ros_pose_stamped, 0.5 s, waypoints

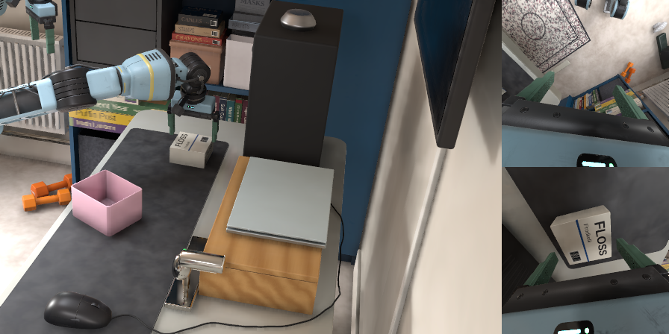R 687 -467 841, 13 13 -98, -69 73 1, 110. L 430 -41 997, 0 0 -100, 0 100 0, 110. Camera -185 -1831 1688, 54 68 -50, 81 -58 9
right_pose: {position: {x: 0.6868, y: -0.4668, z: 0.8408}, orientation: {x: -0.368, y: 0.925, z: 0.038, w: 0.084}}
right_gripper: {position: 0.1100}
left_pose: {position: {x: 0.4301, y: -0.0412, z: 0.9974}, orientation: {x: 0.000, y: -1.000, z: 0.000, w: 0.000}}
left_gripper: {position: 0.1100}

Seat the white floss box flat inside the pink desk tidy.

right_pose: {position: {x: 0.6856, y: -0.4673, z: 0.8207}, orientation: {x: -0.366, y: 0.926, z: 0.038, w: 0.084}}
